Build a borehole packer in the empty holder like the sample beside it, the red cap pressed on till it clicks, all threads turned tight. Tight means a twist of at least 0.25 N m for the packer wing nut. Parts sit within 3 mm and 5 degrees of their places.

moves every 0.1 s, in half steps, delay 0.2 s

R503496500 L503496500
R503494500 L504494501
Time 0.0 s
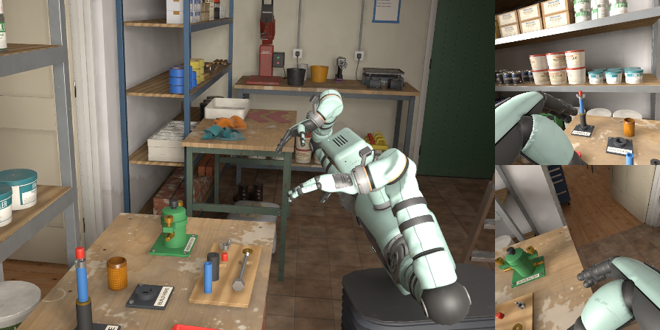C517 R533608671469559425428536559081t513490603i518589604m503590605e570623744 L531603538444568547580529553080t513510603i518411604m503411605e597637487

R504486501e504490501 L506486500e506490500
R507476501e514478503 L507476501500500503500e511478500
R508468500500500503500e521468504 L510468501e517468500
R507462501e525460506 L508464500e520460500
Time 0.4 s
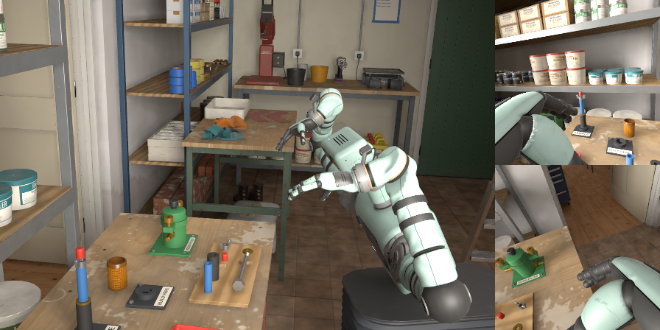C517 R533606671469559425428537559081t513490603i518589604m503590605e570622744 L531601538444568547580529553080t513510603i518411604m503411605e598636487

R504456501e528450506 L506456500e524450501
R503450500e523446503 L504450501e527442501
R503444500e513446499 L503446500e528436503
R503450500e514450500 L501450501e525440503
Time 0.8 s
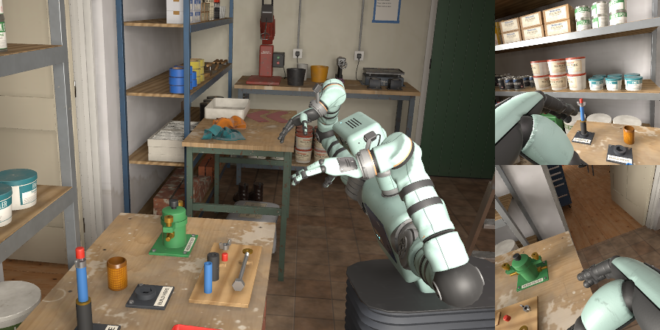C517 R534597671469559425427536559081t513490603i518589604m503590605e576613745 L533592538443567547579530553080t513510603i518411604m503411605e602627488

R501460499e521454504 L501460501e524450501
R501462501e520456503 L503462500e523452500
R501458501e518454504 L503458500e524450501
R503460500e520454503 L503458500e524448501
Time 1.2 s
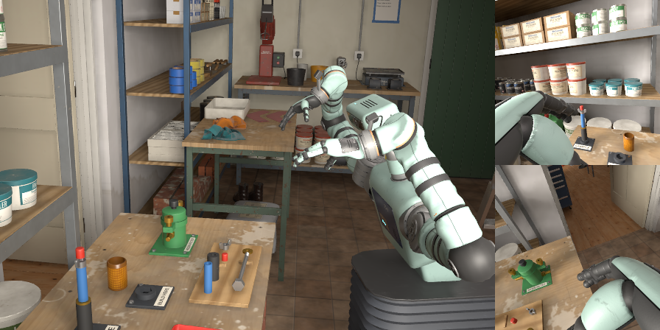C517 R535587671469559425427536559081t513490603i518589604m503590605e580601745 L533582538443567547580530553080t513510603i518411604m503411605e608614488

R503462500e517458503 L503462500e521452501
R501462501e513460501 L501464501e521452501
R501462501e510460501 L500462500e521450501
R501462501e513458501 L503460500e523448503
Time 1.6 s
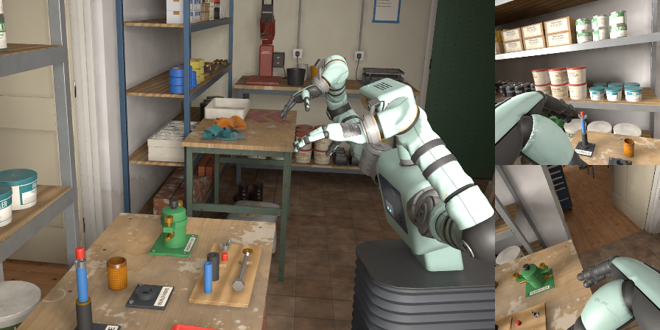C517 R535579671469559425427536559081t513490603i518589604m503590605e584591746 L533574538443567548580530553080t513510603i518411604m503411605e613603489

R503460500e511458500 L504460501e523448503
R503464500e510462501 L503464500e520450503
R500464500e510460501 L500464500e523448503
R500462500e508460500 L500462500e521446504
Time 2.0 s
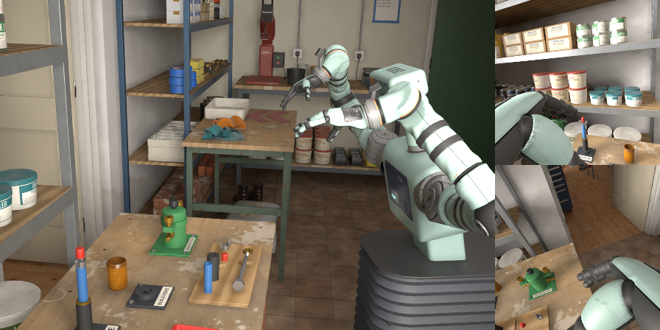C517 R535571671469559425427536559081t513490603i518589604m503590605e587582746 L533565538443567547580530553080t513510603i518411604m503411605e618592489

R501462501e506462500 L503462500e521446504
R501462501e507460501 L503460500e523442506
R501458501e508456500 L501458501e524436507
R501458501e507458499 L501460501e524438507
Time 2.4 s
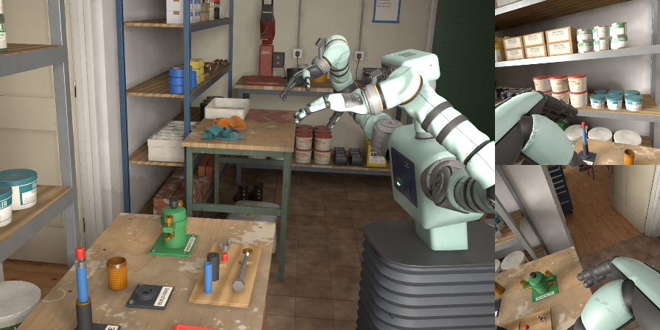C517 R534563671469559425427536559081t513490603i518589604m503590605e589573746 L533558538443567548580530553080t513510603i518411604m503411605e622580490

R500462500e504462499 L503462500e521442507
R500462500e504462499 L501460499e523438508
R500458500e504460499 L500458500e524432510
R501458501e506458500 L501458501e523432511
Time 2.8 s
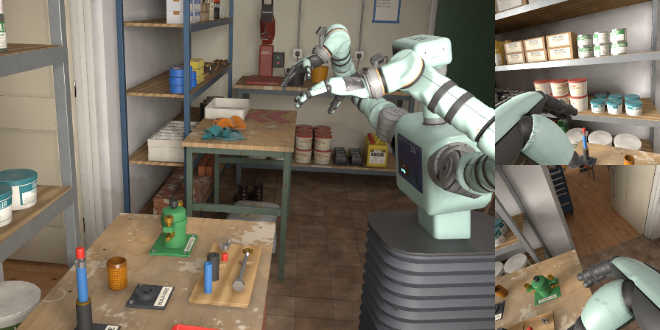C517 R534555671469559425427536559081t513490603i518589604m503590605e591563746 L533549538443567547580530553080t513510603i518411604m503411605e628567492

R501458501e504458499 L503456500e524430513
R501458501e504458499 L501458499e523428514
R500458500e506456500 L500458500e523428514
R500458500e504456499 L500458500e523424517
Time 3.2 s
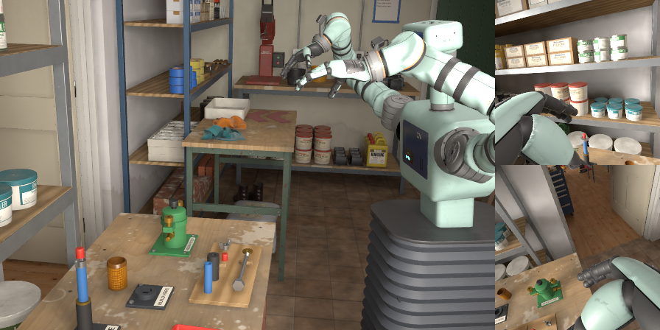C517 R534546671469559425427536559081t513490603i518589604m503590605e592554745 L532540538444567548580530553080t513510603i518411604m503411605e633552494

R500456500e503456497 L501454499e523422520
R501458501e504456499 L503456500e518428518
R501464501e506458500 L501464501500498500500e514434514
R500470500500500500500e507462501 L500472500e511442511
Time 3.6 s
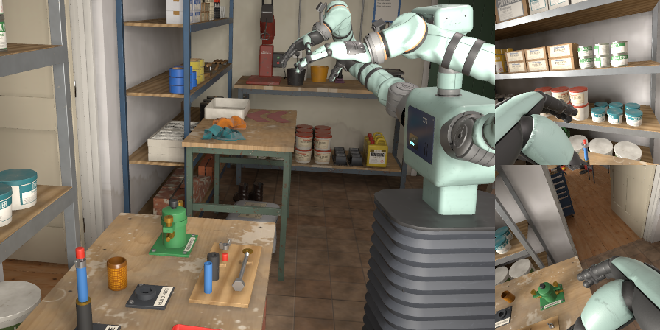C517 R533537671469559425427536559081t513490603i518589604m503590605e593544745 L532531538444568547580530553080t513510603i518411604m503411605e638535498

R500480500e504474501 L500478500e507458510
R500488500e500488500 Le506476508
hold
hold
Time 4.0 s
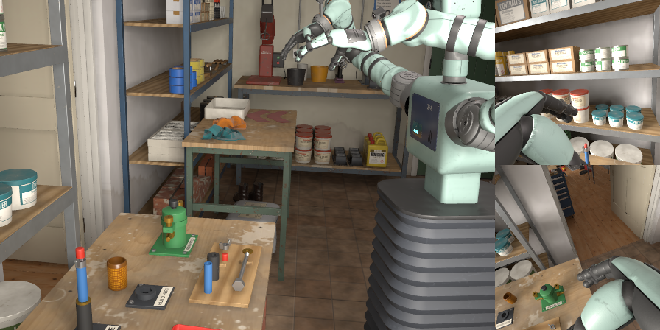C517 R533532671469559425427536559081t513490603i518589604m503590605e594537745 L531526538443568547579529553080t513510603i518411604m503411605e640523500

L503492500500500500500
R504494501500500500500
hold
B500501500
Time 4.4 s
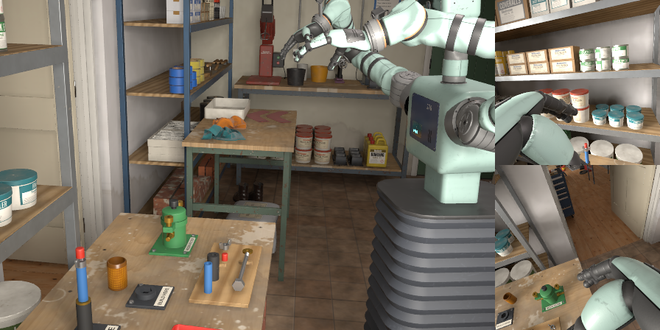C517 R533532671469559425428536559081t513490603i518589604m503590605e594536745 L531526538444568547580529553080t513510603i518411604m503411605e641522501

B503504501
B507510503
B511517505
B515523507
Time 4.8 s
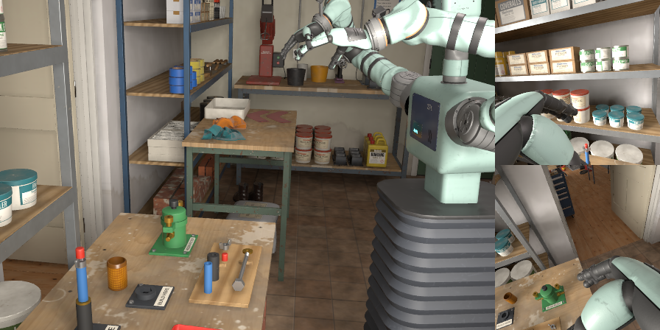C517 R533531670469559425427536558081t513490603i518589604m503590605e594536744 L531526537443568547579530553080t513510603i518411604m503411605e641522500

B519529509
B522534511
B525539512
B528544513
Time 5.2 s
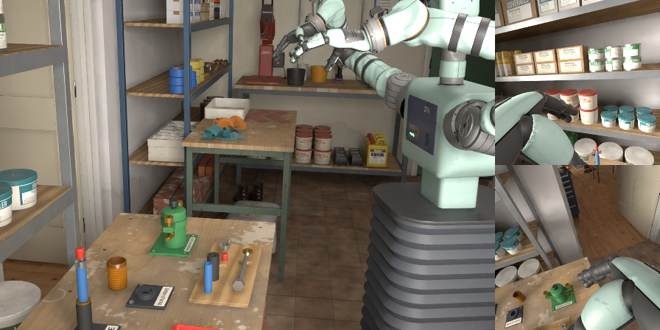C517 R525531656471559425426536557081t513490603i518589604m503590605e585536733 L527526522442568546578529555080t513510603i518411604m503411605e638522490

B531548514
R503496494 B533552515
B535555516
B536557517
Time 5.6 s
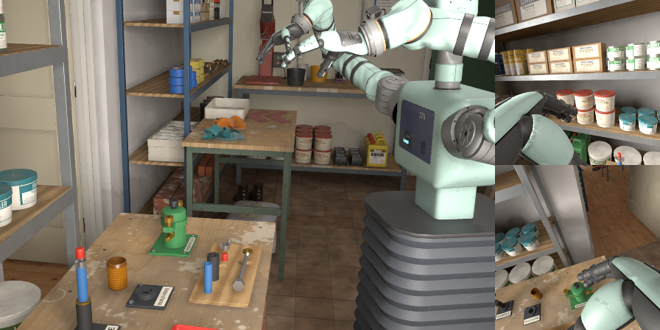C517 R513531630474559423424536554081t513490603i518589604m503590605e571536711 L520526497440568543576529558080t513510603i518411604m503411605e632521470

B537558518
B538559518
B538559518
B537559518
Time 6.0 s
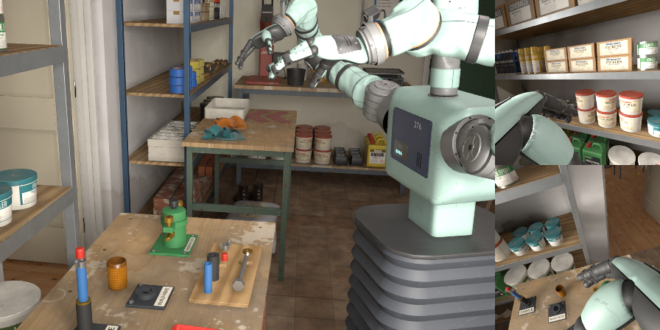C517 R498531595478559422421536550081t513490603i518589604m503590605e553536681 L513526463438568540573529562080t513510603i518411604m503411605e627521443

B536557517
B535555517
B534553516
B532549515
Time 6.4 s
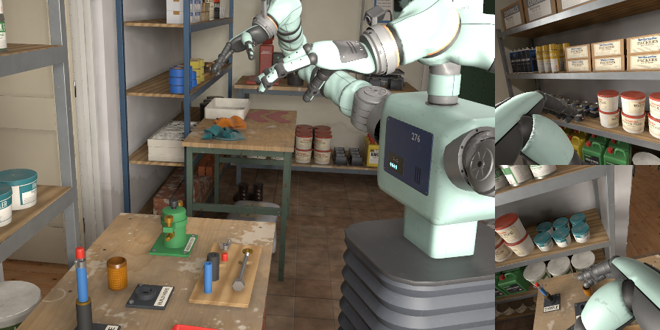C517 R486531561483559421418536545081t513490603i518589604m503590605e536536648 L507526429436568537569529566080t513510603i518411604m503411605e623522415

L503496506 B529545513
B526541512
B523536511
B519530509
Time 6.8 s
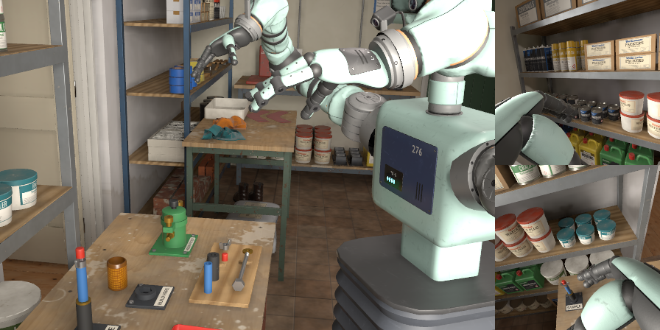C517 R477531531486559421417536542081t513490603i518589604m503590605e522536620 L504527400435568534566529569080t513510603i518411604m503411605e620522392

B515524507
B512518506
B508512504
B504506502
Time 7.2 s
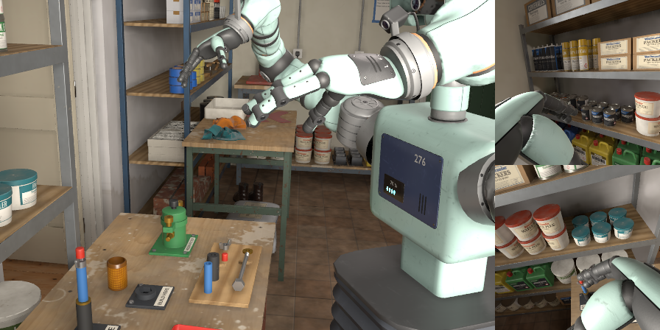C517 R473531513488559420415536539081t513490603i518589604m503590605e515536603 L504526384434568532564529571080t513510603i518411604m503411605e619522377

hold
hold
hold
hold
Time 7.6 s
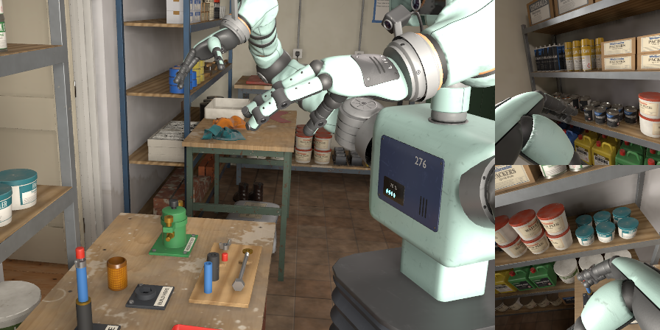C517 R472531511489559420415536539081t513490603i518589604m503590605e513536598 L503526381434568532564529571080t513510603i518411604m503411605e619521373

hold
hold
hold
Ri501500500
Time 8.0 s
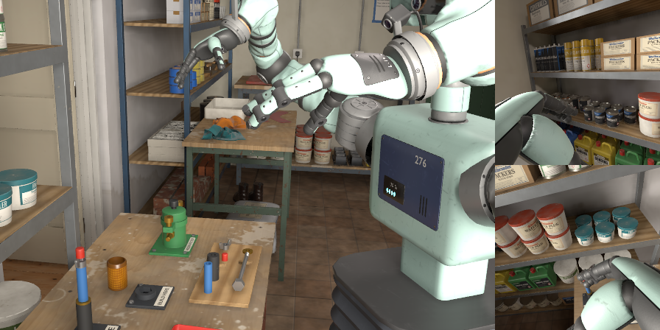C517 R472531511489559420415536539081t513490603i518589604m503590605e513536598 L503526382434568532564529571080t513510603i518411604m503411605e619521373

Rm501500500
Ri502500500m502500500
hold
hold
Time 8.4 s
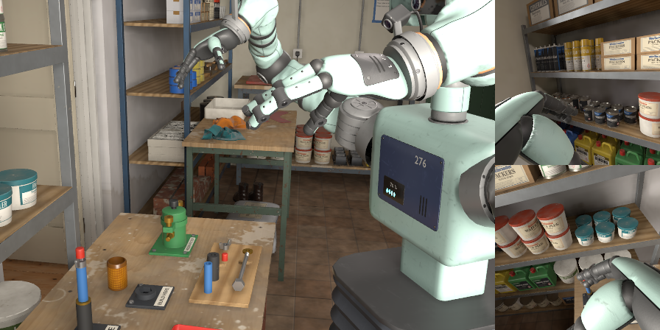C517 R472531511489559420415536539081t513490603i519589604m504590605e513536598 L504526382434568532564529571080t513510603i518411604m503411605e619521373

hold
hold
hold
R504498501
R507502496497498497500
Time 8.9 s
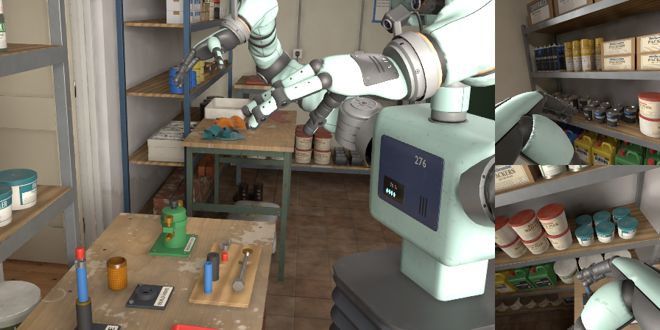C517 R472531511489559420415536539081t513490603i520589604m505590605e513536598 L503526381434568532564529571080t513510603i518411604m503411605e619521373

R511506486493494490500
R517510475487488484500
R524514467483486477500
R532516462479484470500e486518494
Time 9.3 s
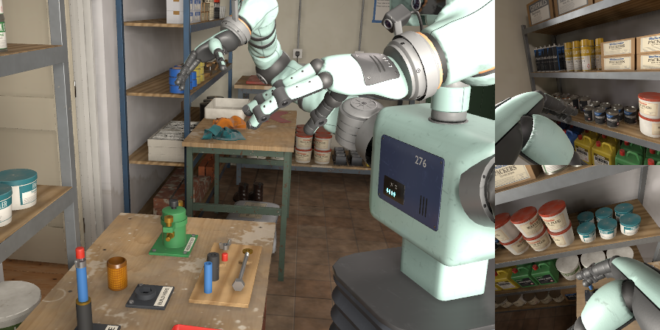C517 R473532509492557418416540536081t513490603i520589604m505590605e512537598 L504526382434568532564529571080t513510603i518411604m503411605e619521373

R541514456472480463500e486522494
R547510453466480455500e483530494
R551502455460480446500e482540496
R554490460453480436500e482550496
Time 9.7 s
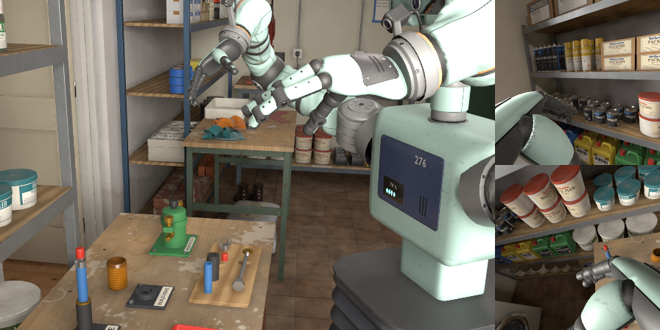C517 R480536500514542410424562517081t513490603i520589604m505590605e509541596 L503526381434568532564529571080t513510603i518411604m503411605e619521373

R551476466449482427500e482558496
R542462477447484417500e484562496
R527448493443488407500e492570500
R503436511442492397500e497578503
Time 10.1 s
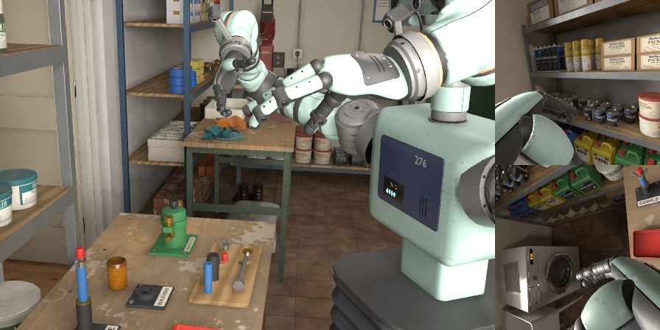C517 R492533490537498407461590482081t513490603i520589604m505590605e505551595 L503526381434568532564529571080t513510603i518411604m503411605e619521373

R475434531442494388500e504582504
R444442551442494380500e511590506
R411456572440496373500e520594506
R384484591442496366500e531596508
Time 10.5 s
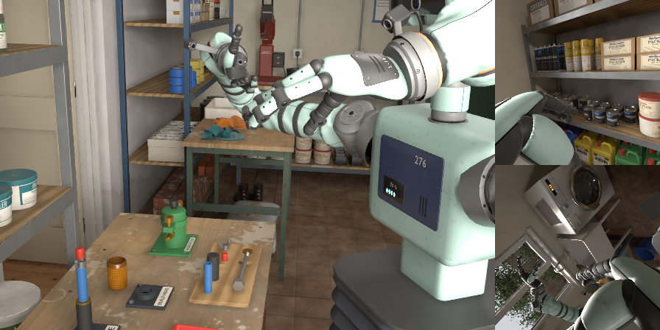C517 R492518493515438423531577444081t513490603i520589604m505590605e505566596 L503526381434568532564529571080t513510603i518411604m503411605e619522373

R370520605443494364500e544594510
R367558616443494364500e554592511
R374594623442492363500e565588511
R391628623440490364500e574582511
